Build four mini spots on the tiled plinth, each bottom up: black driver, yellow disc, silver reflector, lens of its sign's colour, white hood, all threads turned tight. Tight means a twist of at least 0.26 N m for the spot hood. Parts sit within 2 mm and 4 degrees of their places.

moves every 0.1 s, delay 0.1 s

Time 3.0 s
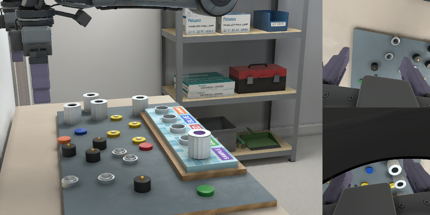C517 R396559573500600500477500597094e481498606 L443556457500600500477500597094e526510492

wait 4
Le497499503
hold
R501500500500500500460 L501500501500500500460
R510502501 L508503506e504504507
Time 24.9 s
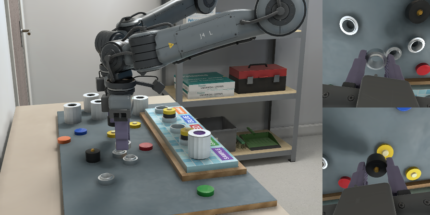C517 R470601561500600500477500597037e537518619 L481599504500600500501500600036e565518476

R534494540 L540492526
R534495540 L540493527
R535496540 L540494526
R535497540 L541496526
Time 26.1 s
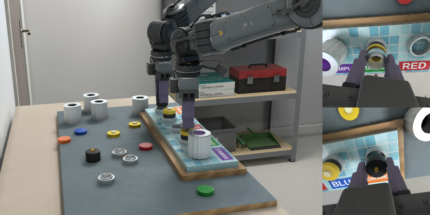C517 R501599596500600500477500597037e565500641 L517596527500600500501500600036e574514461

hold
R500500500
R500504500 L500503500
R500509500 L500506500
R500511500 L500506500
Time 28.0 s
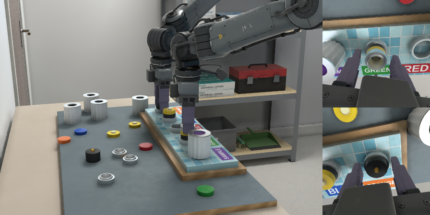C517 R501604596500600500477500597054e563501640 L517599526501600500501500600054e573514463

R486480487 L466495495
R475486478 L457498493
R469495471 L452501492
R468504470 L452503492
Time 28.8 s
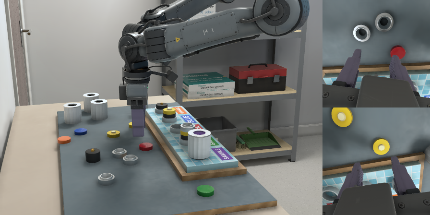C517 R481600577500600500477500597054e549513627 L483599521501600500501500600054e559519479

R470513471 L454509492
R472515472 L456510492
R479516479 L465510494
R487515488 L475509496
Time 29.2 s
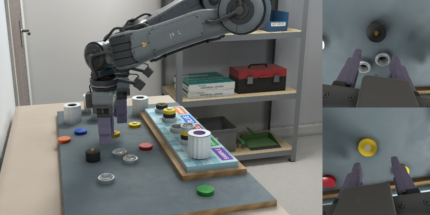C517 R468606565500600500477500597054e534518617 L463603517501600500501500600054e541519485

R496511496 L488508498
R499506499 L495505499
hold
hold
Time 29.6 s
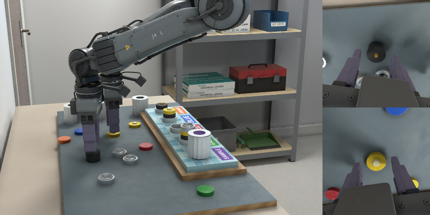C517 R464611562500600500477500597054e529519613 L456606516501600500501500600054e533517486

R500500500
hold
R500501500 L500501500
R500505500 L500506500
R500510500 L500511501
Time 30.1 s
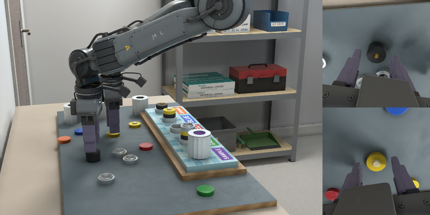C517 R464611562500600500477500597054e529519613 L456607516500600500501500600054e533517486

R500510500 L500512501
R500508500500500500476 L501509500500500500475
R500505500 L501505500
L500502500
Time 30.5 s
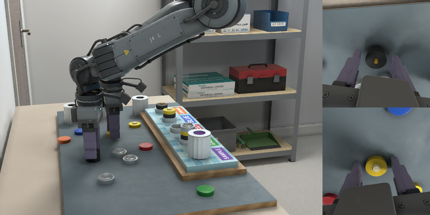C517 R464615562500600500477500597054e527519612 L456611516501600500501500600054e531517487

R500500500
hold
hold
R500500500500500500492
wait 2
R503492504 L505489503
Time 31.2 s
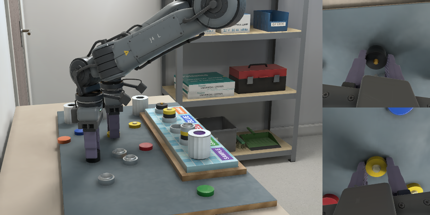C517 R464615562500600500477500597037e527519612 L456612516500600500501500600037e531516487

R508484508 L512479507
R518481516 L525476515
R524481522 L535477521500500500500
R527482526 L542482525
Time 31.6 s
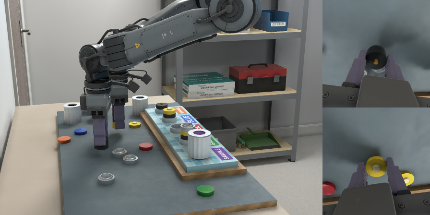C517 R471607568500600500477500597037e537517619 L466602522500600500501500600037e543519485

R527484526 L543487526
R527486526 L543490526
R528488527 L544493526
R528489527 L545495526
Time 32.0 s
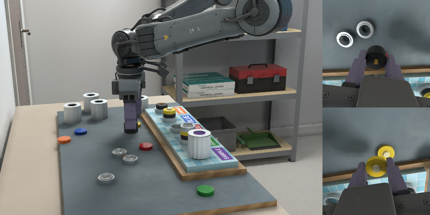C517 R482601578500600500477500597037e547513626 L482597532500600500501500600037e553519483

R528491527e526482523 L544497527
R528492527 L544499527
R528494527 L543501526
R524498522 L535504521
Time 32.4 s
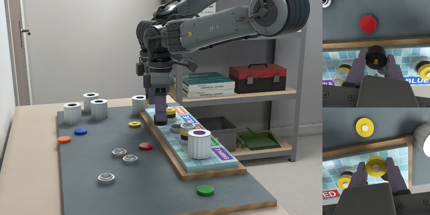C517 R496597591500600500477500597037e562503638 L505596545500600500501500600037e560519477

R517502516 L525506515e498500496
R507503509 L513505508
R502503502 L504504502
R501502500
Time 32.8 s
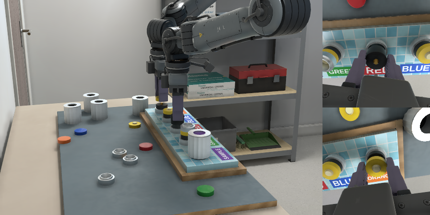C517 R501598596500600500477500597037e565500641 L512599549500600500501500600037e559519477

L500500500
hold
hold
R500503500 L500504500
R500507500 L501509501
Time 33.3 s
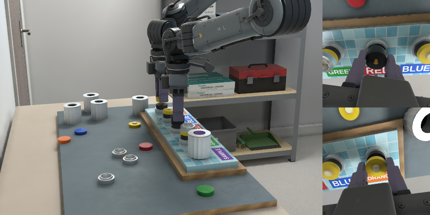C517 R501598596500600500477500597037e565500641 L512599549500600500501500600037e559519477

R500507500 L501511501
R499505500500500500517 L500511500500500500517
R500503500 L500508500
hold
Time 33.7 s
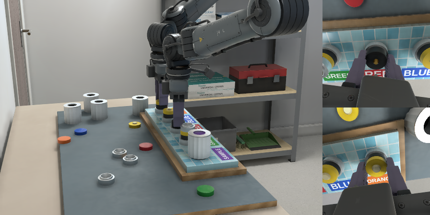C517 R501601596500600500477500597037e564501641 L512603550500600500501500600037e559519478

R500501500 L500501500
hold
R500500500
hold
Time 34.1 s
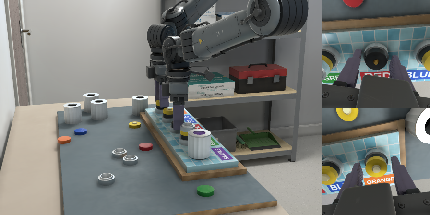C517 R501602596500600500477500597054e564501641 L512604550500600500501500600054e558519478

hold
hold
R500489499500503500500 L500487499500499500500
R499479497500506500500 L500474496500497500500
R495477485500507500500 L503466485500497500500
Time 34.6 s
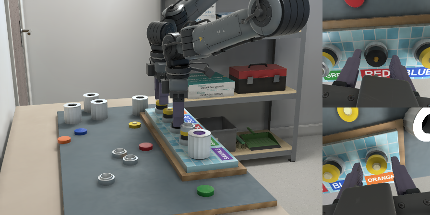C517 R500597595500600500481500598054e566500640 L512599549500600500499500600054e560519476

R489479472500507500500 L505465471500497500500
R486488463500507500500 L506474458500497500500
R484498460500507500500 L507484451500497500500
R484504460500507500500 L508491448499496500500
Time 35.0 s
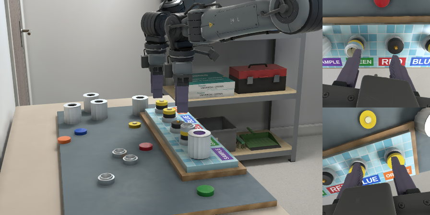C517 R495591581500600500492500600054e560506636 L514587533500600501495499600054e571515464

R484507459500507500500 L508495447499496500500
R484508459500507500500 L508498447500497500500
R485508459500507500500 L508500448500497500500
R485509459500507500500 L507501448500497500500
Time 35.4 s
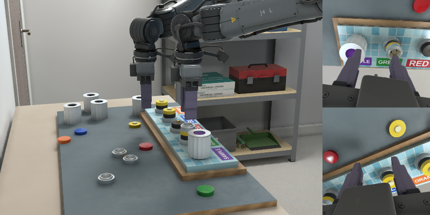C517 R488594565500600500501500600054e549512630 L518586512500600500490500599054e585509459

R484510460500507500500 L506503447499497500500
R484510460500507500500 L507506447499496500500
R485510460499507500500 L507509447499496501500
R485511461499507500500 L508515449499497500500e509498531
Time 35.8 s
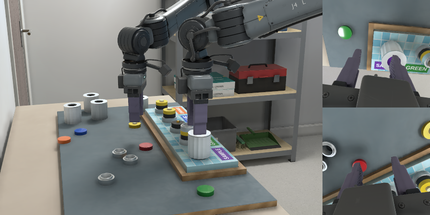C517 R481599547500600501512499599054e536518617 L521587489500600500485500599054e603502471

R485512461500507500500 L507523453499497500500e497504520
R483512460500507501500 L504535465500496500500e490507501
R485514462500507501500 L503543478500496500500e486509487
R490515472500507500500 L501539489499497500500e487508486
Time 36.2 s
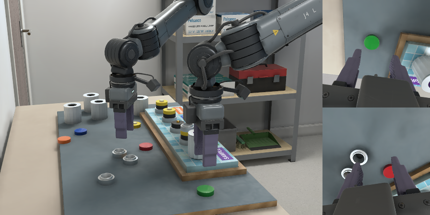C517 R474605528500600500524500597054e524519596 L524603471500600500479500598054e601504478

R494514483500507500500 L501530496499497500500e490506491
R497510493499504500500 L501518501
R499506497 L500508500
R500502500500500500500 L500502500
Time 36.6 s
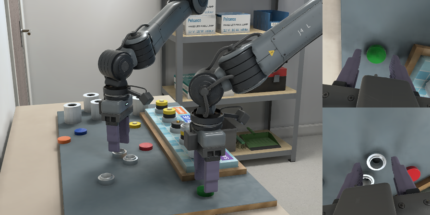C517 R472610523500600500531500595054e521518589 L524611470500600500477500597054e598506475

hold
hold
hold
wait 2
R500506500 L500504500
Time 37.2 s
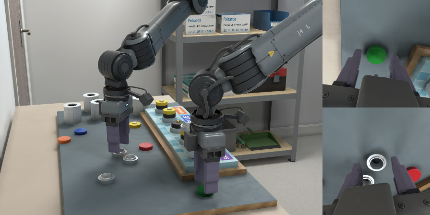C517 R472610523500600500531500595054e521518589 L524612470500600500477500597054e598506475

R501512501 L500508500
R501512500 L499508500
R500509500500500500475 L499507500500500500476
R499505499 L500504500
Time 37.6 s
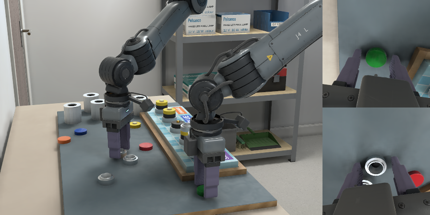C517 R472615523500600500531500595054e520518587 L524615470500600500477500597054e596507475

hold
hold
L500501500
R500501501
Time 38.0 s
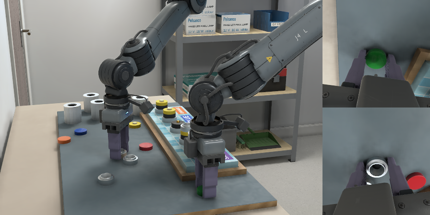C517 R472615523500600500531500595037e520518587 L524615470500600500477501597037e596507475

hold
L500501500500500500492
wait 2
R504493510 L500489501
R508486521 L499476503
R514483533500499500500 L500465510
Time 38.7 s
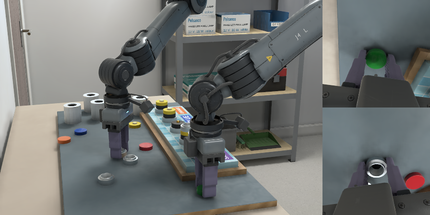C517 R473613526500600500531500595036e524519592 L524612470500600499477501597037e599506476

R516483541 L498460515
R518484545500499500500 L497461523
R518485546 L496465531
R518486547500499500500 L495471538
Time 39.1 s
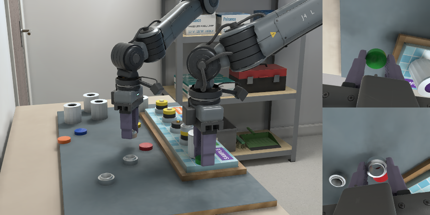C517 R480606544500600500529500596036e536519611 L523595478500600499477501597037e605502478

R518487547 L494478542
R518488547e529486536 L494485545501500500500
R518488547501499500500 L494491547
R517489548 L494497548
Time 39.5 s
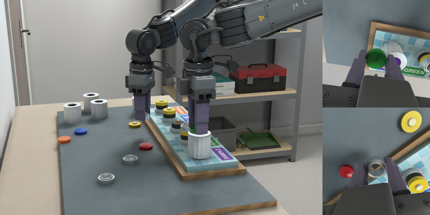C517 R488601562500600500529500596036e547515623 L521587494500600500476501597037e602502468

R518491547500499500500 L495501547
R519492547 L496506548
R518493546500499500500 L496510546
R514496538 L496513536
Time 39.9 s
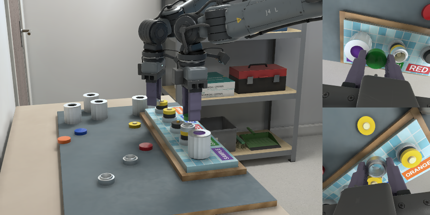C517 R496596583500600500527500596036e563505632 L518587515500600500476500597037e585509459

R511500527 L498514523
R506502515 L499510512
R502503506 L500505504
R500502501 L500502501
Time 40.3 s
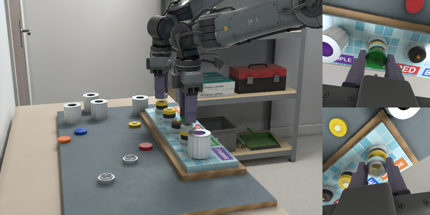C517 R501595596500600500526500596036e573499632 L517592526500600500476500597037e577513463

hold
hold
hold
R500503499 L500503500
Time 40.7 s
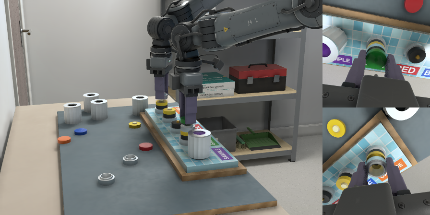C517 R501596596500600500526500596036e573499632 L517593527500600500476500597037e577513463

R500506500 L500506500
R500506500 L500506500
R500505500500499500518 L501505500500500500517
R500503500 L500503500
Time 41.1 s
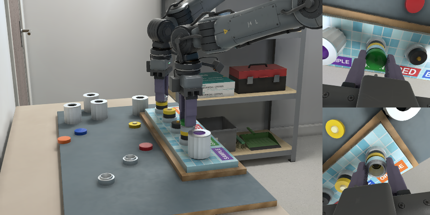C517 R501598596500600500527500596036e572500632 L517595527500600500477500597037e577514464

R500502500 L500502500
hold
hold
hold
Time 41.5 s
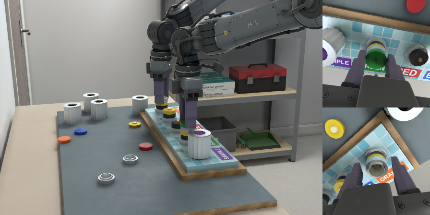C517 R501599596500600500526500597054e571500632 L517596527500600500477500597045e577514464

hold
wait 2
R499489499500498500500 L490497496
R496479497500496500500 L479496492
R483481490500495500500 L467501488
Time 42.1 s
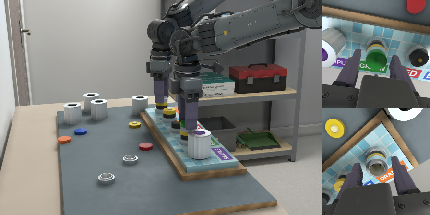C517 R501597596500600500524500597054e572500632 L516595526500600500477500597054e577514465

R470491481500495500500 L460509484
R462504475500495500500 L456513482
R464516476500495500500 L456516483
R470527480500495500500 L458519484
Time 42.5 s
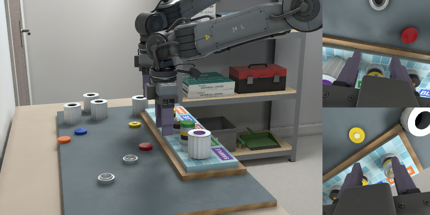C517 R489593589500600500517500599054e564506629 L499598520500600500476500597054e573517474

R477533485500495500500 L460520485
R487532492500494500500 L469519488
R496526498500495500500 L479516491
R501516501500497500500 L490511496
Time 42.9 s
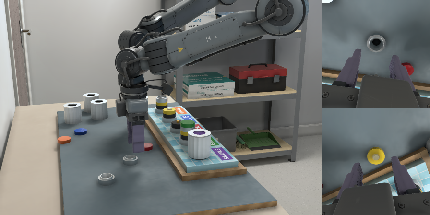C517 R479606582500600500509500600054e550513624 L483607513501600500477500597054e561519481

R501507500 L497505498
R500502499
L500501500
hold
